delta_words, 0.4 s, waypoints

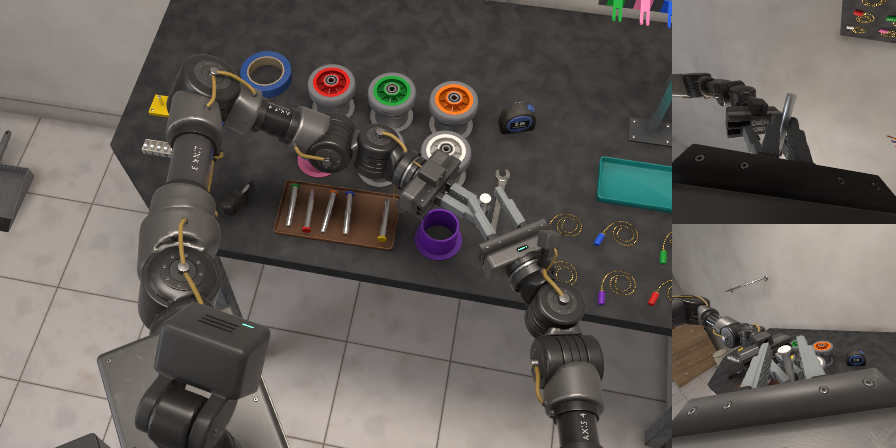R 184 1123 660, -38 0 92, 92 0 38, 36. L 178 1176 669, 80 0 -61, 61 0 80, 11. Camera 2235, -4 87 49, 100 5 0

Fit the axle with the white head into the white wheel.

R up 1 away 1 tipaway 0 close 36 L right 0 close 11
